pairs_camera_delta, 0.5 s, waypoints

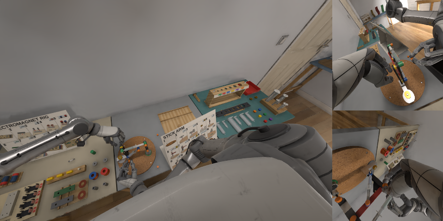R -211 301 632, -18 -60 78, -91 40 10, 6, tips 16 38 134, 26 62 135, 6 59 135, -11 46 61. L -287 198 660, 7 75 65, -94 28 -21, 11, tips 16 -37 134, 25 -64 136, 7 -64 135, -11 -65 131. Base. Head -24 52. Camera 857, 0 -61 -79

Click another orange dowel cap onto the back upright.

R: position x=-21 y=-24 z=-29 rotation rx=+15.8 ry=-1.8 rz=-11.9 grip=-6 thumb thumb_x=-1 thumb_y=+9 thumb_z=-3 index index_x=-1 index_y=-6 index_z=-2 middle middle_x=+0 middle_y=-3 middle_z=-1 ring ring_x=+0 ring_y=+0 ring_z=+0 | L: position x=+0 y=+0 z=+0 grip=+1 thumb thumb_x=+0 thumb_y=+0 thumb_z=+0 index index_x=+0 index_y=+0 index_z=+0 middle middle_x=+0 middle_y=+0 middle_z=+0 ring ring_x=+0 ring_y=+0 ring_z=+0 | base forward=+0 left=+0 turn_left=+0.0
